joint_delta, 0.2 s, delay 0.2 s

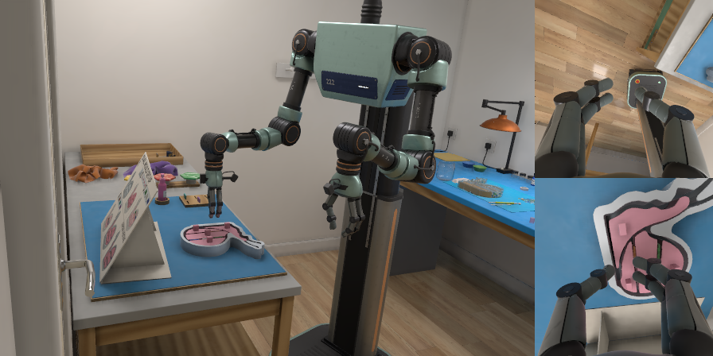R joints 6 4 86 9 -91 -66, 459 -245 105, 2 8 -100, 40 91 8, 24, tips 0 -21 146, 12 20 146, -12 20 147. L joints 8 10 107 11 -115 93, 444 282 235, 0 0 -100, 0 -100 0, 30, tips 0 24 146, 12 -23 147, -12 -23 147. Torso joints 923. Base. Camera 1369 973 691, -66 -70 -29, -74 67 8

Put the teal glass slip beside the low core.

R433662554640525752501t500500500i500500500m500500500 L500500499500500500499t500501500i500500500m500500500 B500500500
